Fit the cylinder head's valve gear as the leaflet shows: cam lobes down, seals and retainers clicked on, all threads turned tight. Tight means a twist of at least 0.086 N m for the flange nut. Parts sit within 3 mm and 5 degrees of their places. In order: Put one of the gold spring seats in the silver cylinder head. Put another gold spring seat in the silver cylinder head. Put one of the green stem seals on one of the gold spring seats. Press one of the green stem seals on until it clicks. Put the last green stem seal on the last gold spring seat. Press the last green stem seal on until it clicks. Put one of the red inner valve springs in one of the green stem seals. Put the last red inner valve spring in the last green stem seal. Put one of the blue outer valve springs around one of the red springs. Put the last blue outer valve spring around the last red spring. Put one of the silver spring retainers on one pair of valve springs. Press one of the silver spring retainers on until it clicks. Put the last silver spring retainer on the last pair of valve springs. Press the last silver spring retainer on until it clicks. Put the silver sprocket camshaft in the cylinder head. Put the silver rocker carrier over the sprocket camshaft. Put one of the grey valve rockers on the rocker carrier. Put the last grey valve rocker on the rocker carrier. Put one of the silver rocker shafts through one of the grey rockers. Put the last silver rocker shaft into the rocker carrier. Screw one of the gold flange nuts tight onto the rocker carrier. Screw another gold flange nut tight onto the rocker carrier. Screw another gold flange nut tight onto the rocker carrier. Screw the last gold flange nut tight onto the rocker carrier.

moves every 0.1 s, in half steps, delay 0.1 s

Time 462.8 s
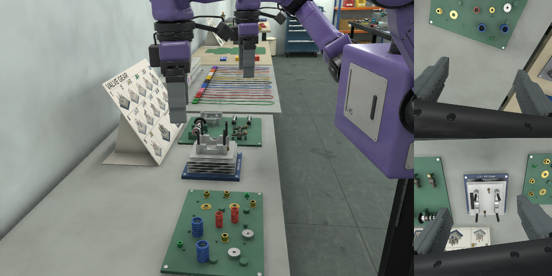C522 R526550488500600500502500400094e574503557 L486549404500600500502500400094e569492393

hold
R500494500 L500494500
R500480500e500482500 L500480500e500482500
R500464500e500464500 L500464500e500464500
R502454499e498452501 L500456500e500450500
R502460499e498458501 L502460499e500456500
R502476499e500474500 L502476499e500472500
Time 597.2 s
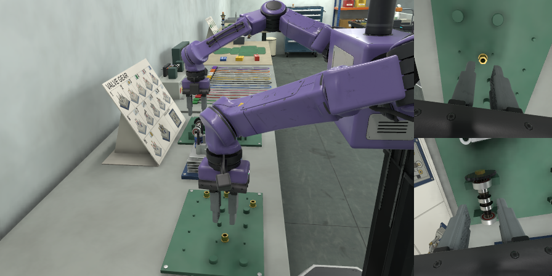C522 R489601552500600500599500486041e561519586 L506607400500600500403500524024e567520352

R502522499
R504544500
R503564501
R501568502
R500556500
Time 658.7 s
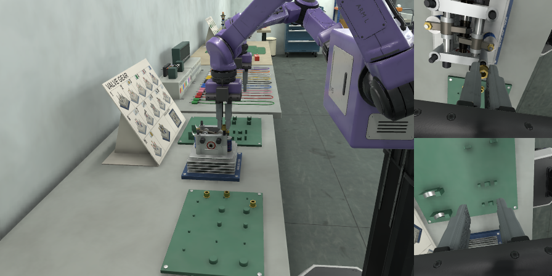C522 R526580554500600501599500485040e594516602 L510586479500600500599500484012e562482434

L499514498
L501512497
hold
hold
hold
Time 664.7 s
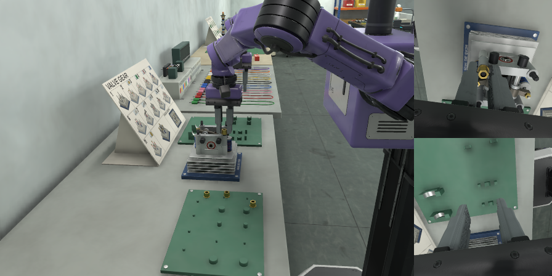C522 R526580554500600501599500485040e594516602 L510589479500600500400500510019e533508402

L500498500500356500500e534448534
L499498498500354500500
L499500498500354500500e537450541
L500500500500354500500
L500500500500354500500
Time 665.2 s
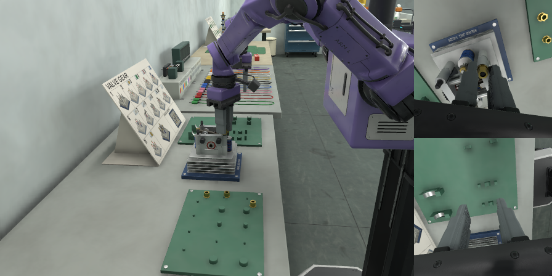C522 R526580554500600501599500485040e594516602 L510589479500600500447500415019e541496410

L500498500500354500500e544458553
L500498500500356500500
L500498500500356500500
L499500498500356500500e549472560
L500500500500364500500
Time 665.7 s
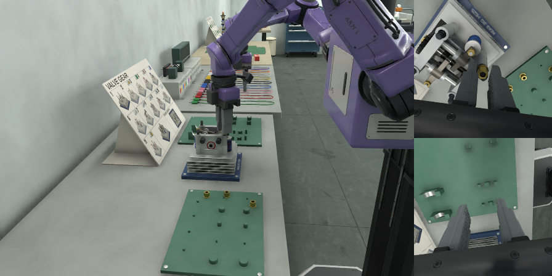C522 R526580554500600501599500485040e594516602 L510589479500600500553500415019e551487423

L500500500500404500500
hold
hold
L499500498500498500500
hold
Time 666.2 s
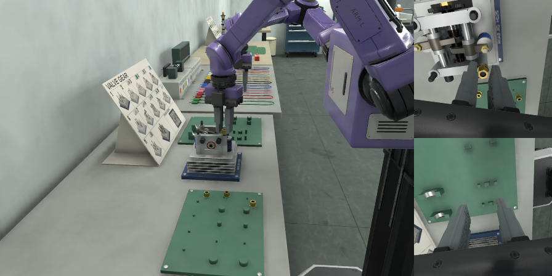C522 R526580554500600501599500485040e594516602 L510589479500600500589500454019e557484431

L500500500500500500488
L500500500500506500500
L500500500500518500500
L502500499500558500500e479508470
L502500499500600500495
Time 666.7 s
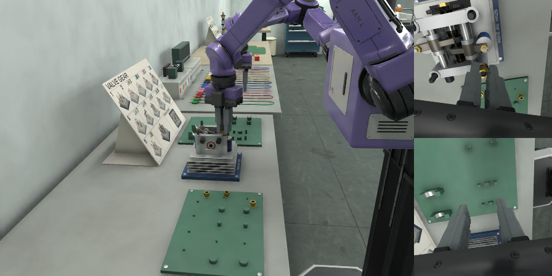C522 R526580554500600501599500485040e594516602 L510589479500600500586500449012e557484430

L502500499500632500500
L502500499500644500500e449530437
L502500499500646500500
L502500499502644499500
L502500499501644497500e452546442
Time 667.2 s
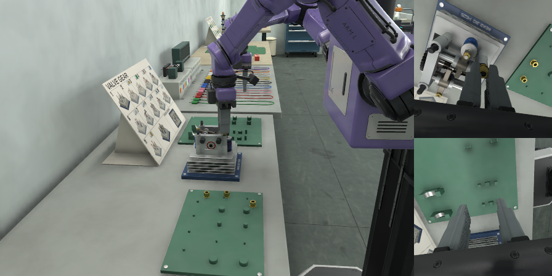C522 R526580554500600500599500485040e594516602 L510589479499600500503500400012e548489419

L502500499499646498500
L502500499500646500500e454556448
L502500499500646500500
L502500499500644500500e461560458
L502500499500646500500
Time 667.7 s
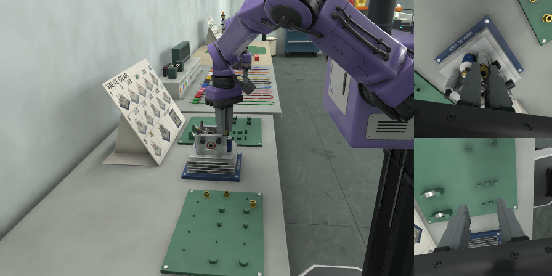C522 R526580554500600500599500485040e594516602 L510589479499600500412500453012e538500407

L502500499500646500500e469560468
L502500499500646500500
L501500497500644500500e475558476
L499500498500644500500
L499500498500646500500e479558481
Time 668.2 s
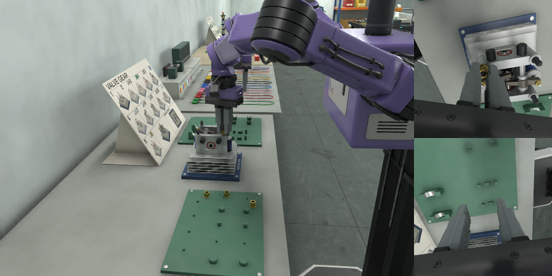C522 R526580554500600501599500485040e594516602 L510589479500600500419500559012e532512400

L499500498500646500500
L500500500500646500500e483558485
L500500500500646500500
L500500500500646500500e487558490
L500500500500644500500
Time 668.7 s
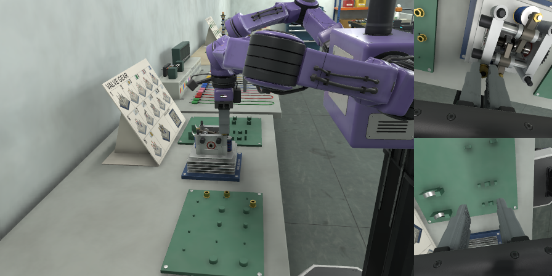C522 R526580554500600501599500485040e594516602 L510589479500600500517500599012e527524397

L500500500500644500500e491556493
L500500500500646500500
L500500500500646500500e493556499
L500500500502646499500
L500500500502646499500e496556500
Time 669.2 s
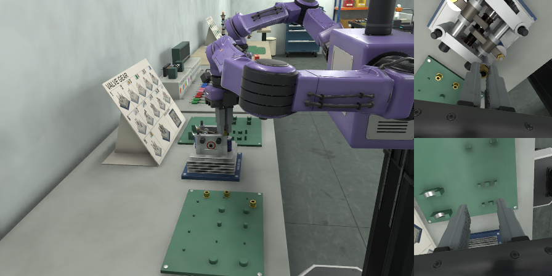C522 R526580554500600501599500485040e594516602 L510589479500600500596500528012e525536396

L500500500500638500500
L500500500500596500500
L500500500500548500500
hold
hold
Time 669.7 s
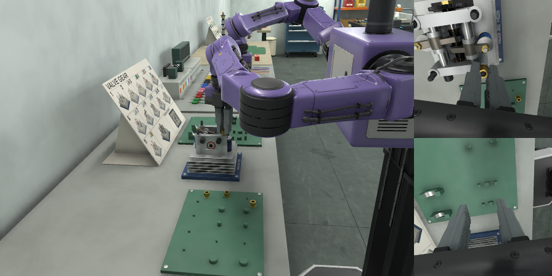C522 R526580554500600501599500485040e594516602 L510589479500600500589500455012e525545397

hold
L500500500500496500510
L500500500500484500507e499500503
L500500500500442500500
L502500499500398500500e501470497
L502498499500368500500
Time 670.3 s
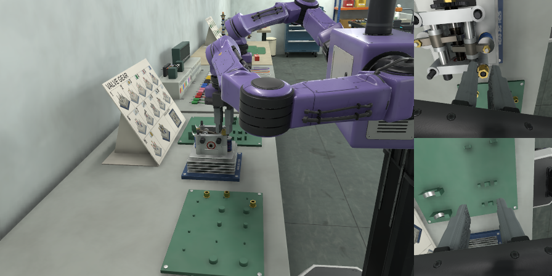C522 R526580554500600501599500485040e594516602 L510590479500600500594500465019e525544397

L502500499500358500500
L500500500500354500500e506450498
L500500500500354500500
L500498500502354499500
L500498500500354500500e510448502
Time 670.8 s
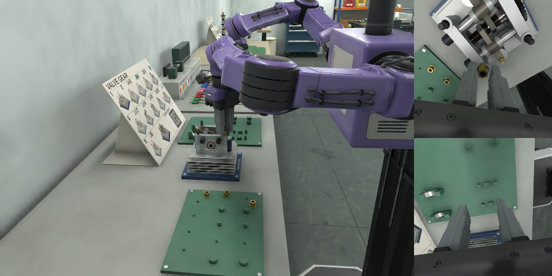C522 R526580554500600501599500485040e594516602 L510590479500600500576500565019e526533396

L500498500500354500500
L500500500500356500500e512450508
L500500500500356500500
L500500500500354500500e516448513
L500498500500354500500
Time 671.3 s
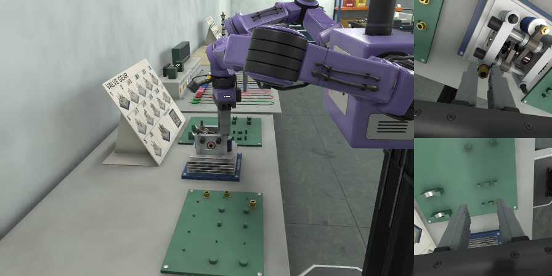C522 R526580554500600501599500485040e594516602 L510590479500600500476500597019e528521398

L500498500500354500500e519446518
L500498500500356500500
L500500500500354500500e524446525
L500500500500354500500
L500500500500354500500e528448531
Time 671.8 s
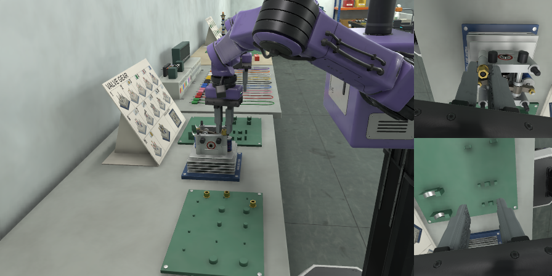C522 R526580554500600501599500485040e594516602 L510589479500600500402500521019e533509402

L502498499500356500500
L502498499500356500500e533448538
L500498500500354500500
L500500500500354500500
L499500498500354500500e543456549
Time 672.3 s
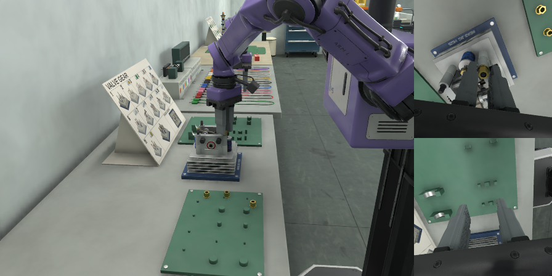C522 R526580554500600501599500485040e594516602 L510589479500600500438500421019e540497410

L500500500500356500500
L500500500502356499500
L500498500500356500500e546466557
L499498498500354500500
L500498500500362500500
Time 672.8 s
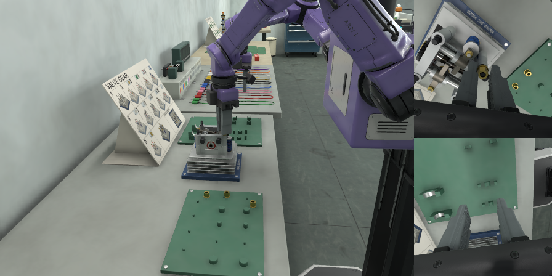C522 R526580554500600501599500485040e594516602 L510590479500600500543500410019e550487422

L500500500501404502500
L500500500500452500500
L499500498500486500500
hold
hold
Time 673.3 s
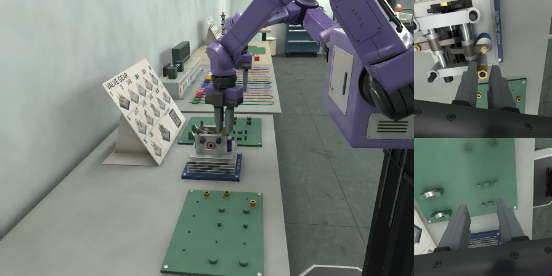C522 R526580554500600501599500485040e594516602 L510589479500600500589500455019e557484430

L500500500500506500488
L501500502500518500500
L502500499500558500500e477510471
L502500499500602500500
L502500499500632500500
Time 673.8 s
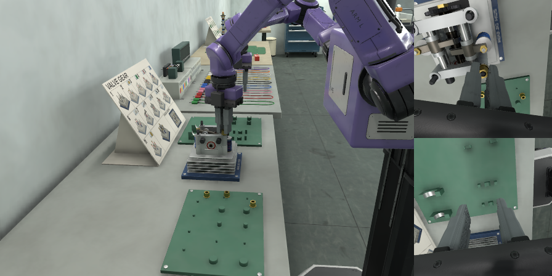C522 R526580554500600501599500485040e594516602 L510589479500600500583500444012e556485429

L502500499500644500495e449532437
L502500499500646500500
L502500499499646498500
L502500499499644498500e450548443
L502500499499644498500
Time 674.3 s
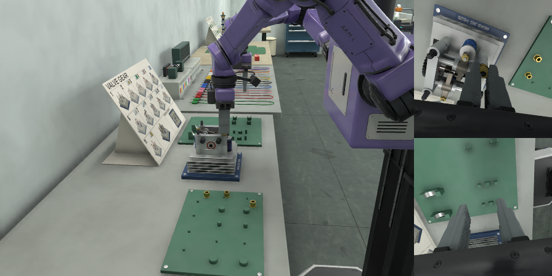C522 R526580554500600501599500485040e594516602 L510589479499600500492500400012e546491416

L502500499499646498500
L502500499499646498500e459556454
L502500499500646500500
L502500499502644499500
L502500499502644499500e471560467
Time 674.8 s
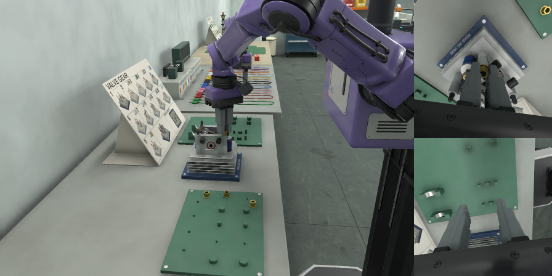C522 R526580554500600500599500485040e594516602 L510589479499600499407499463012e536502406

L502500499500646500500
L502500499500646500500e474562474
L500500500500646500500
L500500500500646500500e479560481
L500500500500644500500
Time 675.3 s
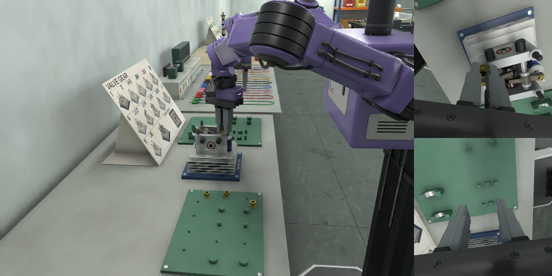C522 R526580554500600501599500485040e594516602 L510590479500600500426500567012e530515399

L500500500500644500500e484558487
L500500500500646500500
L500500500500646500500e487556490
L500500500500646500500
L500500500500646500500e491556493
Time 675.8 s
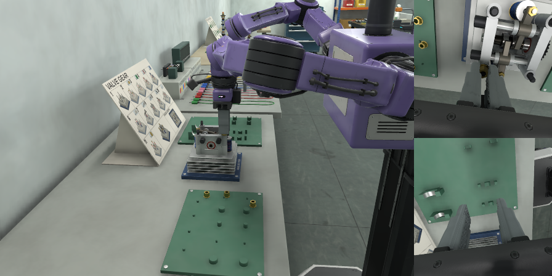C522 R526580554500600501599500485040e594516602 L510590479500600500528500596012e527527397

L500500500500646500500
L500500500500646500500e494556496
L500500500500644500500
L500500500500644500500e495556504
L500500500500638500500
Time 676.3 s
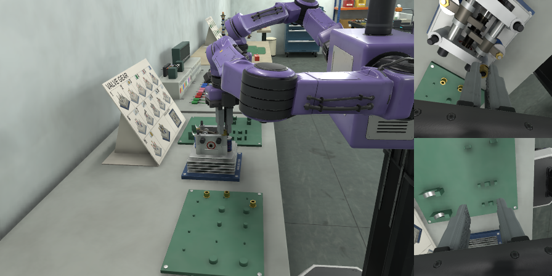C522 R526580554500600501599500485040e594516602 L510590479500600500598500517012e525539396

L500500500500596500500
L500500500500550500500
hold
hold
hold
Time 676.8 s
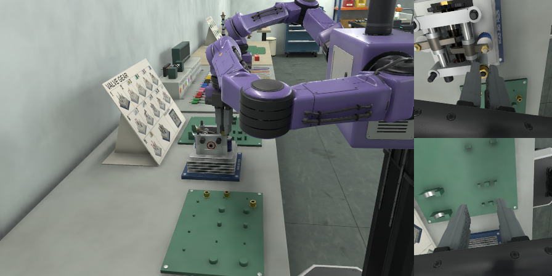C522 R526580554500600501599500485040e594516602 L510590479500600500589500454012e525545397

L500500500500494500510
L500500500500482500507
L500500500500442500500e501484497
L502500499500398500500
L502500499500368500500e502456499
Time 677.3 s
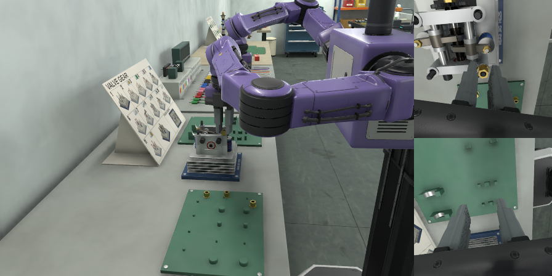C522 R526580554500600501599500485040e594516602 L510590479500600500594500466019e525544397

L500498500502358499500
L500500500502356499500
L500500500502354499500e507446501
L500500500500354500500e508450503
L500500500500354500500
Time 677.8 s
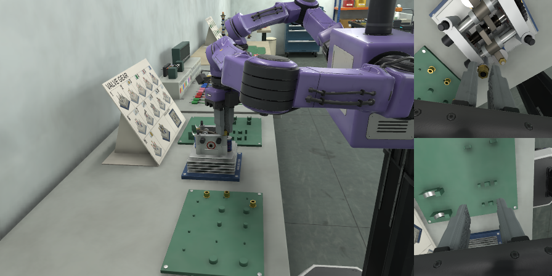C522 R526580554500600501599500485040e594516602 L510590479500600500576500565019e526533396

L500498500500354500500e510450504
L502498499500354500500
L502498499500354500500e513448510
L500500500500356500500
L500500500500356500500e517448515
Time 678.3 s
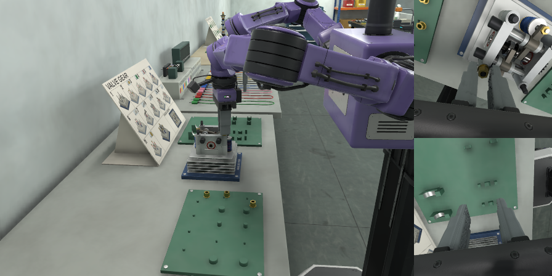C522 R526580554500600501599500485040e594516602 L510590479500600500475500597019e528521398

L500500500500354500500
L500498500500354500500e521446519
L500498500500354500500
L500500500500356500500e526446526
L499500498500354500500
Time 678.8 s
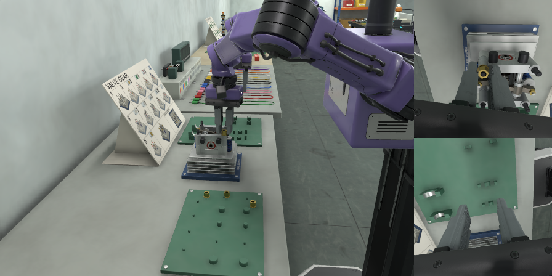C522 R526580554500600501599500485040e594516602 L510590479500600500402500521019e533509402

L500500500500354500500e531448532
L500498500500354500500
L500498500502356499500
L499498498500356500500e540450544
L500500500500356500500
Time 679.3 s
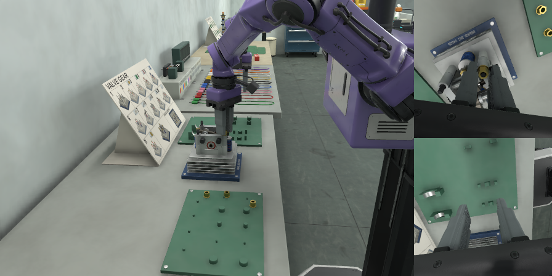C522 R526580554500600501599500485040e594516602 L510590479500600500438500421019e540497410

L500500500500354500500e543458551
L500500500500354500500
L500498500500354500500
L500498500500356500500e548470558
L500498500500364500500
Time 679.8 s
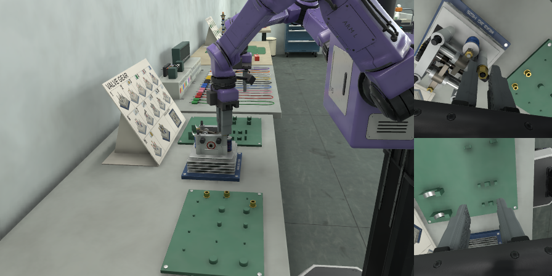C522 R526580554500600501599500485040e594516602 L510590479500600500544500410019e550488422

L500500500500404500500
hold
hold
L499500498500498500500
hold
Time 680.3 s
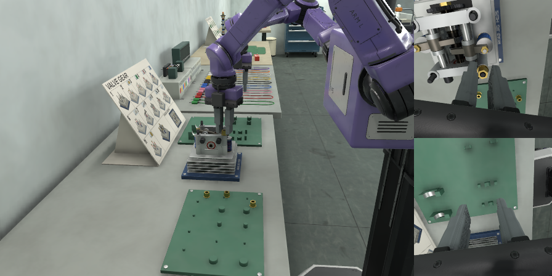C522 R526580554500600501599500485040e594516602 L510590479500600500589500454019e556485430

L500500500500502500488
L500500500500506500500
L500500500500518500500
L502500499500558500500e479508472
L502500499500602500495
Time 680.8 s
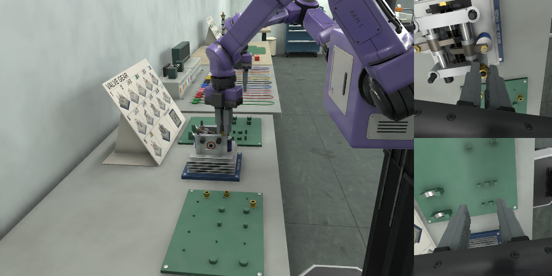C522 R526580554500600501599500485040e594516602 L510590479500600500587500451012e556485429

L502500499500632500500e453524440
L502500499502644499500
L502500499502646499500
L502500499501646497500e450544439
L502500499500646500500
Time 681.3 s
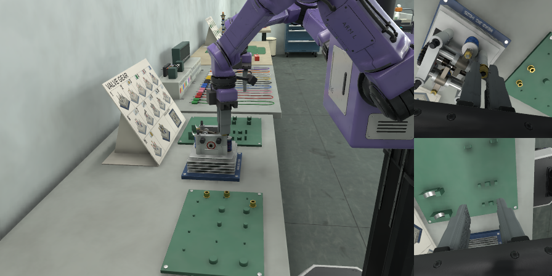C522 R526580554500600500599500485040e594516602 L510590479500600500514500401012e547490418

L502500499500646500500e453554446
L502500499500646500500
L502500499499646498500e459558454
L502500499499646498500
L502500499499646498500e467560462
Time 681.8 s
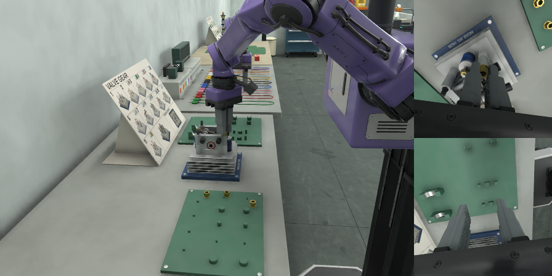C522 R526580554500600500599500485040e594516602 L510590479499600500417499445012e537501407

R502500499 L502500499500646500500
L502500499500646500500e472560470
L501500497500646500500
L499500498502646499500e477560477
L499500498500646500500
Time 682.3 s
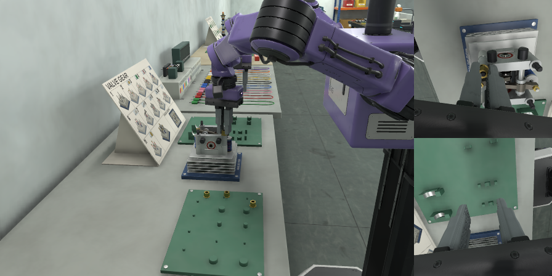C522 R526580554500600501599500485040e594516602 L510590479499600500414500551012e531513400

L499500498500646500500e483558485
L499500498500646500500
L500500500500646500500e486558488
L500500500500646500500
L500500500500648500500e489558494
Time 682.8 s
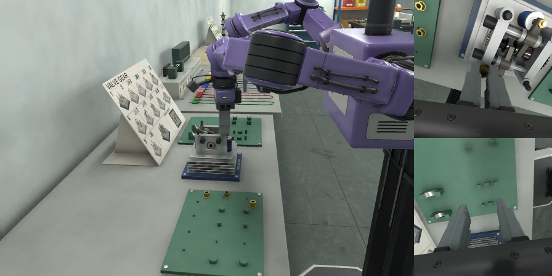C522 R526580554500600500599500485040e594516602 L510590479500600500508500600012e527525397

L500500500500646500500
L500500500500646500500e493556494
L500500500500646500500
L500500500500644500500e496554500
L500500500500630500500
